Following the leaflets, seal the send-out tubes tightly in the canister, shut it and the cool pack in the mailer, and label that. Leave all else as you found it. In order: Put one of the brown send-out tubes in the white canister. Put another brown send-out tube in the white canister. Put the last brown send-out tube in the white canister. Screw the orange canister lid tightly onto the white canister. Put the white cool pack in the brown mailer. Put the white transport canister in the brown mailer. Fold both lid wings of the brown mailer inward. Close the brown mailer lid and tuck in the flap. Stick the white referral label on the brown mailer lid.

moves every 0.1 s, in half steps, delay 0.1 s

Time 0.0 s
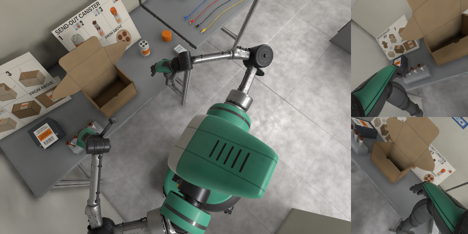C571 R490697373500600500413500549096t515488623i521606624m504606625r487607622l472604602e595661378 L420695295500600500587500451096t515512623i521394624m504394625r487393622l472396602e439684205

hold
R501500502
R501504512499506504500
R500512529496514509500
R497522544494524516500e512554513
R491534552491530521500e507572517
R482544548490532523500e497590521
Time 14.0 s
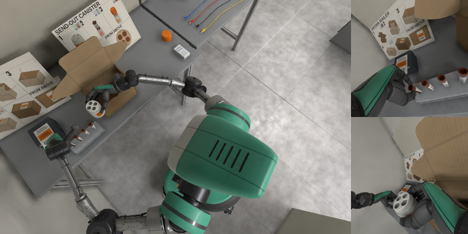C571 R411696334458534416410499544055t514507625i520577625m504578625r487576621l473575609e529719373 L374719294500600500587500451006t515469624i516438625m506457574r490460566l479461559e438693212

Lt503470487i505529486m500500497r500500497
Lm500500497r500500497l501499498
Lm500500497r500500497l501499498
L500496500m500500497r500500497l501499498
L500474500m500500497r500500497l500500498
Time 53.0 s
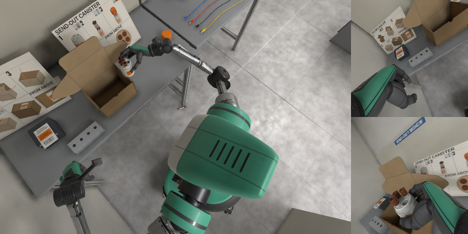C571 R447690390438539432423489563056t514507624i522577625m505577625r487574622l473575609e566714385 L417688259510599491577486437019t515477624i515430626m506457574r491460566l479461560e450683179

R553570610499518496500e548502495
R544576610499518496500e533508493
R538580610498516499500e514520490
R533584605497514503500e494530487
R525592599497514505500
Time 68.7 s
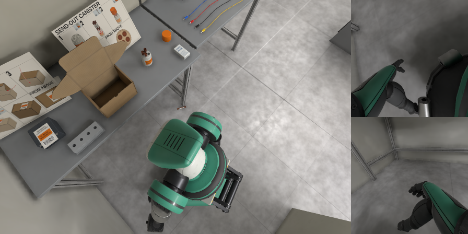C571 R474897313463575445422507562085t515497624i521596626m504597626r488597622l472597606e574806319 L472932219549583473572444459096t518500625i527356597m504378623r482355597l479461560e478799193

hold
Lt500496500
Lt499499500
Lt498501500
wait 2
L492496492
L483492484
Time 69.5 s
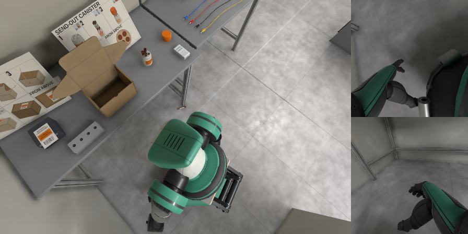C571 R474897313463575445422507562085t515497624i521596626m504597626r488597622l472597606e574806319 L472931219549583473572444459096t519491627i527356597m504378623r482355597l479461560e478799193

L476490480
L478490479
L476490480
L476490480
L476490482
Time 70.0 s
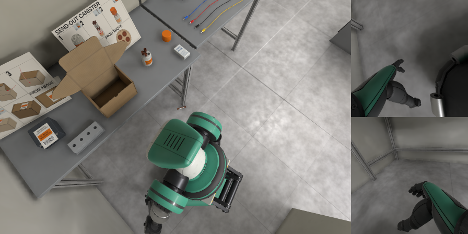C571 R474897313463575445422507562085t515497624i521596626m504597626r488597622l472597606e574806319 L466929214549583473572444459096t519491627i527356597m504378623r482355597l479461560e474796190

L483490482
L488494487
hold
hold
hold
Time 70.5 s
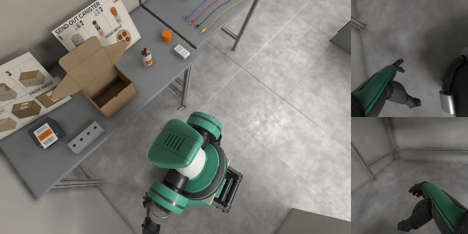C571 R474897313463575446422507562085t515497624i521596626m504597626r488597622l472597606e574806319 L463928211549583473572444460096t519491627i527356597m504378623r482355597l479461560e472795189

Lt503523496
hold
Lt505525493
Lt511518492
Lt512512494
Lt509506496
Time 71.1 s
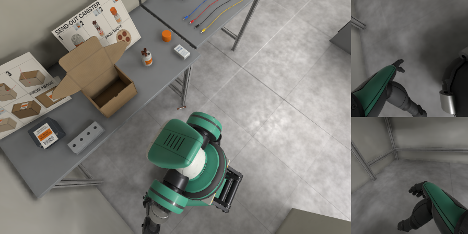C571 R474897313463575446422507562085t515497624i521596626m504597626r488597622l472597606e574806319 L463928211549583473572444460096t528522619i527356597m504378623r482355597l479461560e472795189

Lt508502498
Lt509501498
hold
Lt508500498
Lt508500498
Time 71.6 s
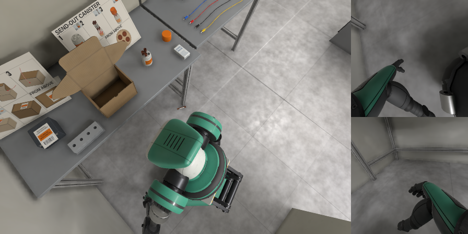C571 R474897313463575445422507562085t515497624i521596626m504597626r488597622l472597606e574806319 L463928211549583473572444460096t542526615i527356597m504378623r482355597l479461560e472795189

Lt508500498
Lt508500498
L500498500500492500500t510500497
L500498500499478498500t512500495
L500496500499468498500t513501493e501498498
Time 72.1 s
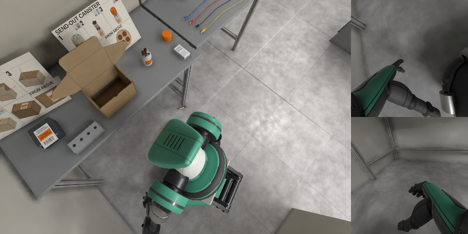C571 R474897313463575445422507562085t515497624i521596626m504597626r488597622l472597606e574806319 L463928211550583474574444462096t557521613i527356597m504378623r482355597l479461560e473795189

L499496498499464498500t513502492
L499496498499462498500t511499494
L501496498499462496500t509499495
L502496499499462496500t509498495
L499496498499462498500t509498494
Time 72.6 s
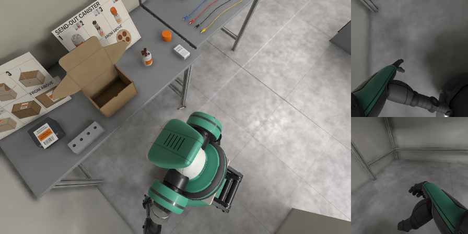C571 R474897313463575445422507562085t515497624i521596626m504597626r488597622l472597606e574806319 L463927212557582491581442487096t575523602i527356597m504378623r482355597l479461560e474795187

L502496499499470498500t510498493
Lt510497493
L500500500500496500500t508497493
Lt510497491
L500500500t509497492
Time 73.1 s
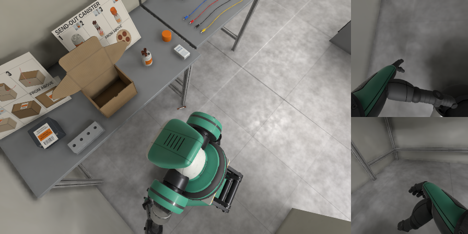C571 R474897313463575446422507562085t515497624i521596626m504597626r488597622l472597606e574806319 L464926212559581501581441501096t590519592i527356597m504378623r482355597l479461560e476795187

hold
Lt508497492 B501498496
Lt509497489 B503494489
Lt509497487 B505490480
Lt509498486 B507485472
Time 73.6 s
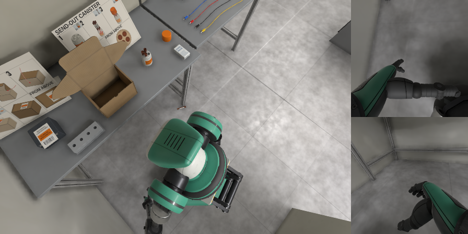C571 R475897317462575446423507564085t515497624i521596626m504597626r488597622l472597606e576806321 L463926215559581500581441500096t604509579i527356597m504378623r482355597l479461560e474795191

Lt507497488 B508481463
Lt506496490 B510477455
Lt505497488 B511474447
Lt505496488 B513469441
Lt504496489l499500500 B514466434
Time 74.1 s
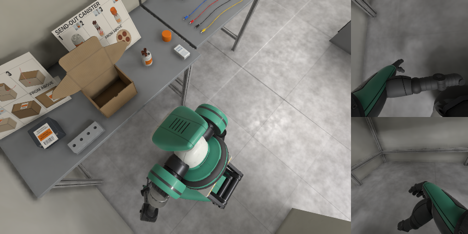C571 R486897339455575452434507574085t515497624i521596626m504597626r488597622l472597606e588806329 L459926241558581491580441488096t615504560i527356597m504378623r482355597l480461560e466795217

Lt503497493 B516463429
Lt503497494 B516460423
Lt502497494 B517457419
Lt503496489 B517456415
Lt503496486 B518455413
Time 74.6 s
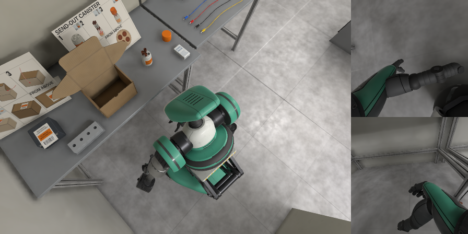C571 R513897374444575466455507589085t515497624i521596626m504597626r488597622l472597606e609806339 L461926286554581476574441467096t620497548i527356597m504378623r482355597l479461560e462795263

Lt502496489 B518453411
B519452409
B519452409
B518453410
B518454412
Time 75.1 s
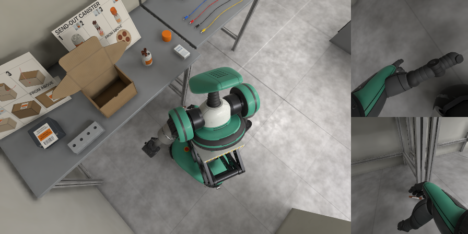C571 R555897406436575485485507599085t515497624i521596626m504597626r488597622l472597606e636806342 L479926338544581461560441446096t623493535i527356597m504378623r482355597l479461560e473795316

B517456414
B517457417
B516459421
B516461426
B515465432
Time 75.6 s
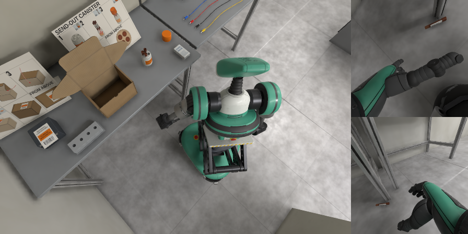C571 R602897422434575504513507599085t515497624i521596626m504597626r488597622l472597606e660806338 L509926378531581450543441431096t623493535i527356597m504378623r482355597l479461560e496795358

B514468438
B512472444
B511475451
B509479459
B508483468
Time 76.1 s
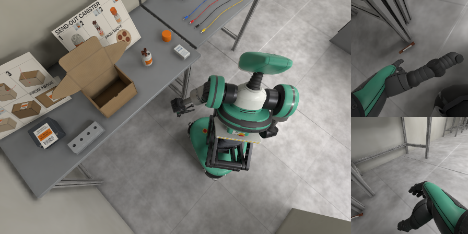C571 R635897425436575517533507594085t515497624i521596626m504597626r488597622l472597606e675806331 L536926401520581445528441424096t623493535i527356597m504378623r482355597l479461560e518795382

B506488476
B504492485
hold
hold
hold
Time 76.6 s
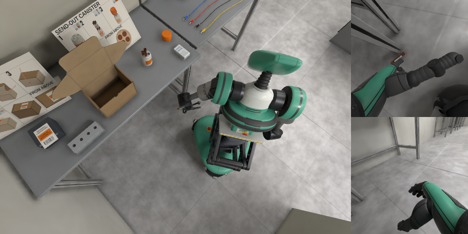C571 R646897424437575520539507592085t515497624i521596626m504597626r488597622l472597606e679806329 L545926406517581444523441422096t623493535i527356597m504378623r482355597l479461560e524795388

hold
hold
L509508487
L516516475
L524522465
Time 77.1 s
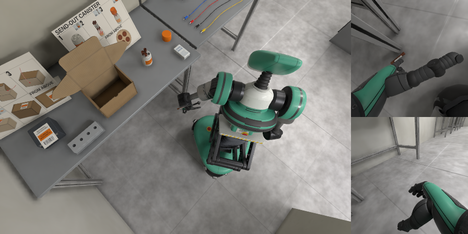C571 R646897424437575520539507592085t515497624i521596626m504597626r488597622l472597606e679806329 L546927405517581444523441422096t623493535i527356597m504378623r482355597l479461560e526796386

L522522465498502501500
L523522463
L522522465
L522522465
L524522467
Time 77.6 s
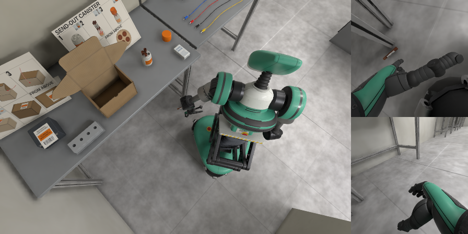C571 R646897424437575520538507592085t515497624i521596626m504597626r488597622l472597606e679806329 L552933396516580443523440423096t623493535i527356597m504378623r482355597l479461560e532800382

L521522470499500498500
L517518473
L510510485
hold
L500500500
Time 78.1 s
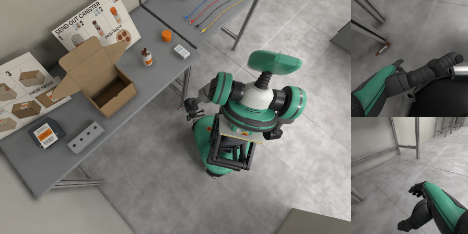C571 R645897424437575520538507592085t515497624i521596626m504597626r488597622l472597606e679806329 L556937390517580443522440423096t623493535i527356597m504378623r482355597l479461560e537803380

hold
hold
B502503500
B509512500
L500500500498500501500 B518526500
B526538500
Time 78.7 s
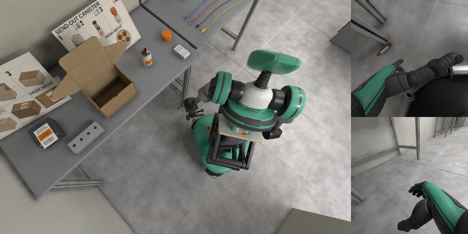C571 R642897429437575521539507592085t515497624i521596626m504597626r488597622l472597606e675806334 L552937394517580443522440423096t623493535i527356597m504378623r482355597l479461560e533803385

B531546501
B533548501
B531545501
B525536500
B517525500
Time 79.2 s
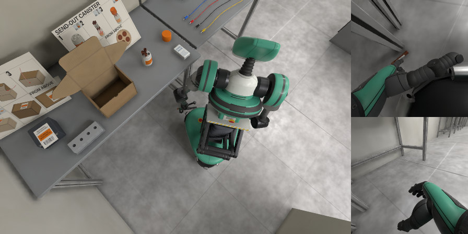C571 R624897448438576520538507592085t515497624i521596626m504597626r488597622l472597606e657806353 L534938414517579442522439424096t623493535i527356597m504378623r482355597l479461560e515803404

hold
hold
hold
hold
hold
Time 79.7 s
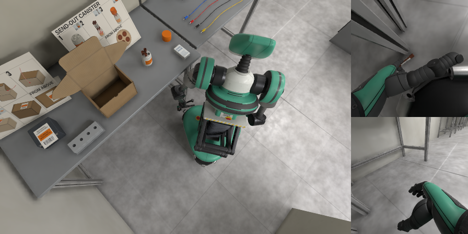C571 R622897451437575520538507592085t515497624i521596626m504597626r488597622l472597606e655806356 L532937416517580442522440424096t623493535i527356597m504378623r482355597l479461560e513803407

hold
hold
L500506508497500503500
L501512518493502504500
L503516526491502505500
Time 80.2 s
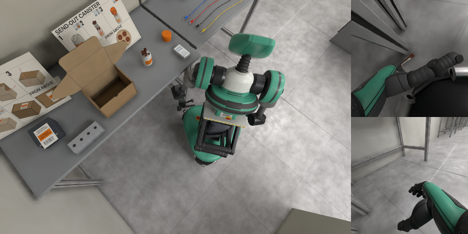C571 R622897451437575520538507592085t515497624i521596626m504597626r488597622l472597606e655806356 L532938418516579440523438425096t623493535i527356597m504378623r482355597l479461560e515804409

L500516523493502506500
L500516516495502505500
L499516511
L500516506498500501500
L501514502
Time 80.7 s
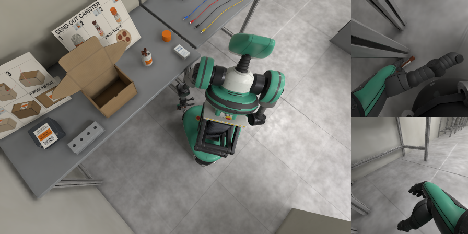C571 R622897451437575520538507592085t515497624i521596626m504597626r488597622l472597606e655806356 L532942421513576437524436427096t623493535i527356597m504378623r482355597l479461560e525808415

L500514500
L500512500
L500508500
hold
hold
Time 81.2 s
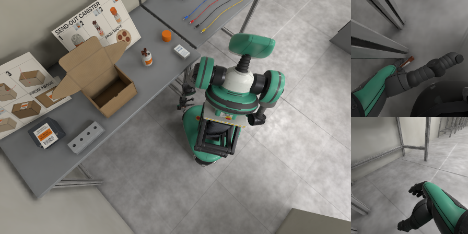C571 R622897451437575520538507592085t515497624i521596626m504597626r488597622l472597606e655806356 L532945421513576437524436427096t623493535i527356597m504378623r482355597l479461560e534810418

hold
hold
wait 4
Li499506507m500495498r501507507
hold
Lr501505505
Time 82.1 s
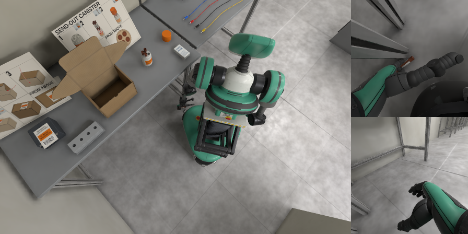C571 R622897451437575520538507592085t515497624i521596626m504597626r488597622l472597606e655806356 L532945421513576437524436427096t623493535i526359600m504377622r483359602l479461560e536810418

L500500500i498507506m500494497r501504504
Li498507506m499490494r501505506
Li498508507m499489493r501506506
Li498509508m499487493r502507507
Li498508507m500486493r502506505
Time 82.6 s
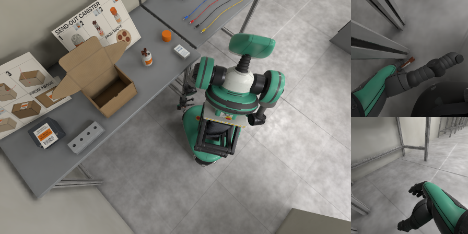C571 R622897451437575520538507592085t515497624i521596626m504597626r488597622l472597606e655806356 L532945422513577438525437427096t623493535i526362603m504379622r483361604l479461560e536810419

Li498507506m500486493r502503502
Li498506506r502498498
Li498505505r501498497
Lm501486493r501498496
Li498507506r499499498
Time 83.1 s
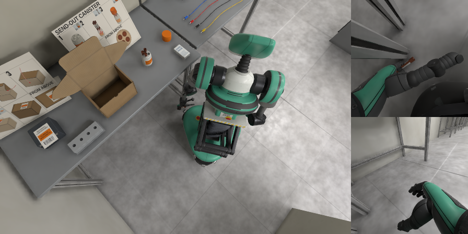C571 R622897451437575520538507592085t515497624i521596626m504597626r488597622l472597606e655806356 L532945422512578438525437426096t623493535i525361603m504379623r485360602l479461560e537810418

L500496500i499507506m502486493r499501501
L500492500496500499500r499502503
L499488496
L498486494i499507506m503486493
L500486494m502487492r500505505
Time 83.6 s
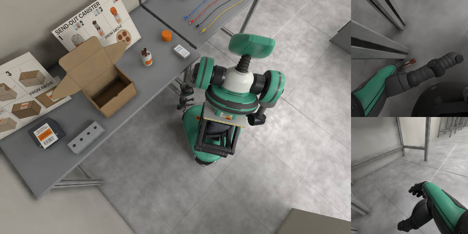C571 R622897451437575520538507592085t515497624i521596626m504597626r488597622l472597606e655806356 L532944422512577438525437427096t623493535i526363604m504374621r484359602l479461560e531809417

L499486496r500506506e465490501
L499490498i499502501m499494496r500502502e474492503
Li500496496m498505502r500499498
Lm498509505r500497497
Li501496497m499508505
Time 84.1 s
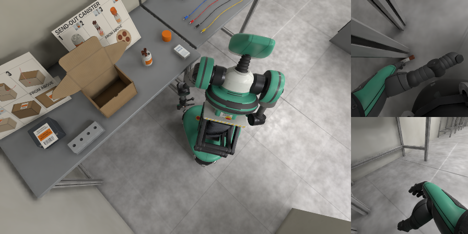C571 R622897451437575520538507592085t515497624i521596626m504597626r488597622l472597606e655806356 L532942421513577437525436427096t623493535i525366606m504367616r484363605l479461560e523807416

Lm500505503
L501498498
L508496492501494498500
L514492484503488497500
L522492482503482495500
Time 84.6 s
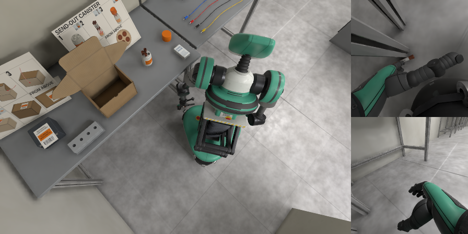C571 R622897451437575520538507592085t515497624i521596626m504597626r488597622l472597606e655806356 L533941420516577438527436428096t623493535i525363604m504373620r484362604l479461560e521806414

L525492487503482495500
L529496500505480495500
L530498511505482495500
L531498516505482495500
L528498519503482497500
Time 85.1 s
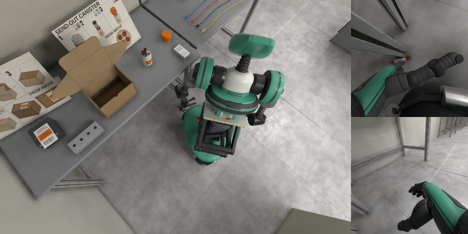C571 R622897451437575520538507592085t515497624i521596626m504597626r488597622l472597606e655806356 L541940420529578444535437430096t623493535i525363604m504373620r484362604l479461560e520806411

L528500519503482497500
L528500519503482495500
L529500521505484495500
L528500519505484495500
L528500519505482497500
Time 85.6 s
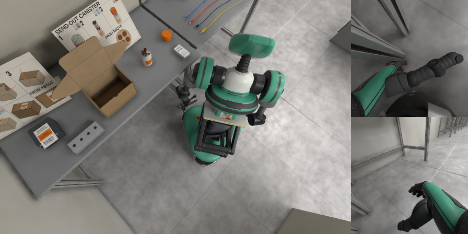C571 R622897451437575520538507592085t515497624i521596626m504597626r488597622l472597606e655806356 L547940425538578451542438434096t623493535i525363604m504373620r484362604l479461560e522807411

L528498519503482497500
L526498520503484497500
L523500517503486495500
L515500508
L505500503502496499500
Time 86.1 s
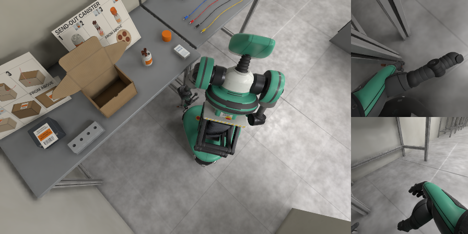C571 R622897451437575520538507592085t515497624i521596626m504597626r488597622l472597606e655806356 L554940430547578459549438439096t623493535i525363604m504373620r484362604l479461560e526808410

hold
hold
hold
Li498506505m500488493r502512509
Lm500487492
Li499505505m500487491r501511508
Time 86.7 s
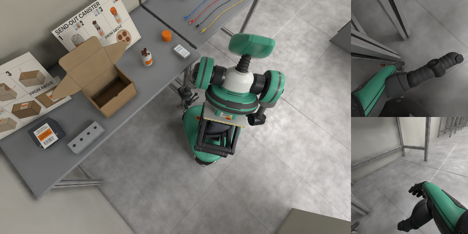C571 R622897451437575520538507592085t515497624i521596626m504597626r488597622l472597606e655806356 L554940430547579460550439438096t623493535i525364605m504370619r484364606l479461560e526808410

Li499505504m500491493
Li500506504m500493495r500502501
Li499506505
Li500504503m500497498
Lm500497498
